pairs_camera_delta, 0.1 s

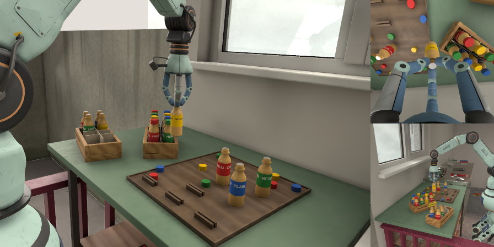R -27 -70 893, -5 97 26, -9 -26 96, 12, tips 0 -13 147, 12 7 147, -13 8 146. Base. Camera 382, 6 -96 -26

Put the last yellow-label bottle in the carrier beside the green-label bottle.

position x=-52 y=-13 z=+9 rotation rx=+0.3 ry=-4.0 rz=-0.8 grip=-12 thumb thumb_x=+0 thumb_y=+14 thumb_z=-7 index index_x=-16 index_y=-10 index_z=-10 middle middle_x=+16 middle_y=-9 middle_z=-10 | base forward=+0 left=+0 turn_left=+0.0
